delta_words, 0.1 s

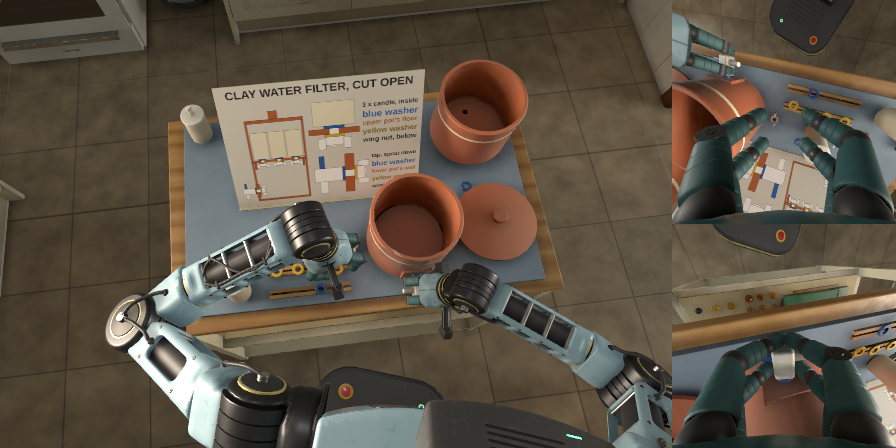R 172 1055 207, -26 95 16, -96 -26 -5, 0, tips 19 -5 130, 19 8 131, -19 18 131, -19 -18 131. L -1 919 236, 19 98 3, -94 19 -29, 34, tips 18 25 131, 19 -25 131, -19 -25 131, -19 25 131. Base. Camera 1941, 0 95 32, 100 0 0

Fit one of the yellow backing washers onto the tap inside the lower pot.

R right 0t500502499i500497498m500494498r500505499 L right 20 down 17 near 17 tipaway 6 cw 23 tipright 1 open 5t500503500i500497500m500497500r500503500
